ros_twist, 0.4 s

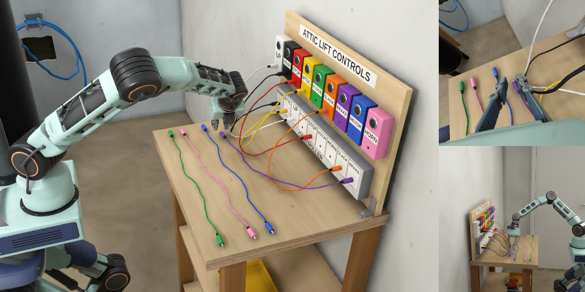R 578 195 48, 9 61 -79, 99 -14 0, 25. Base. Camera 159 -1032 823, 27 79 -55, 95 -32 0

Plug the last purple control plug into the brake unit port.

twist: {linear: {x: 0.008, y: -0.025, z: 0.000}, angular: {x: 0.00, y: -0.01, z: 0.46}}
gripper: {position: 0.025}
cmd_vel: {linear: {x: 0.000, y: 0.000}, angular: {z: 0.000}}
